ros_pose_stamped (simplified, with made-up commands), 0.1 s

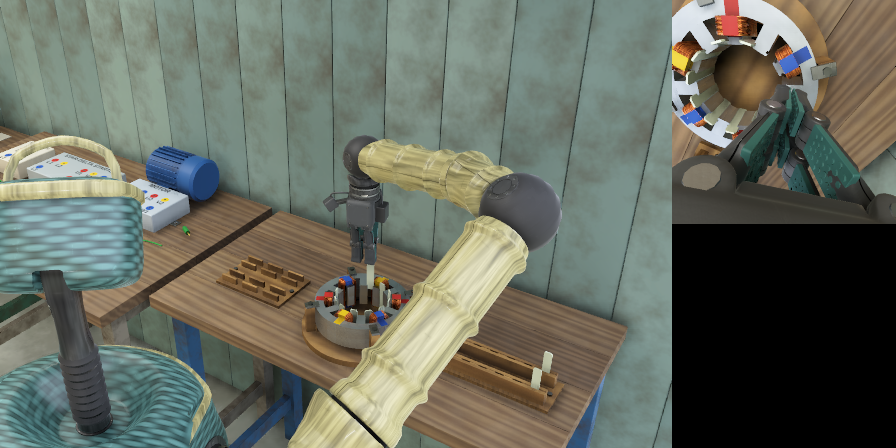R 803 -195 152, 0 -1 -100, 99 -12 0, 1. Camera -534 -434 1007, 85 19 -50, 21 -98 -1
pose: {position: {x: 0.8033, y: -0.1946, z: 0.1520}, orientation: {x: 0.748, y: 0.664, z: -0.004, w: 0.000}}
gripper: {position: 0.0011}

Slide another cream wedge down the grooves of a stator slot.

pose: {position: {x: 0.8044, y: -0.1956, z: 0.1347}, orientation: {x: 0.748, y: 0.664, z: -0.004, w: 0.000}}
gripper: {position: 0.0000}
